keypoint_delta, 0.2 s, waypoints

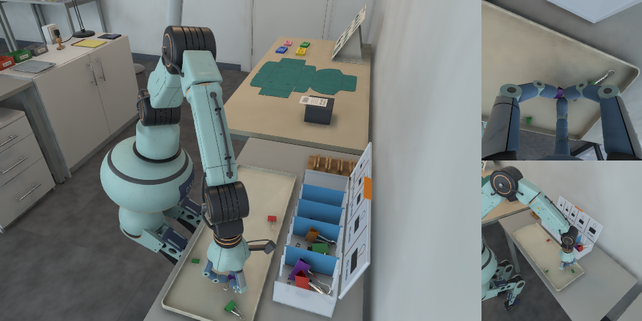R -28 691 470, 1 100 -1, -46 0 -89, 11, tips 0 -16 132, 10 7 132, -10 7 131. Base. Camera 714, 0 59 81, 100 0 0

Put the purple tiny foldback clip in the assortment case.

R521484541493500491507500509t500502499i498498499m502498498 B500500500
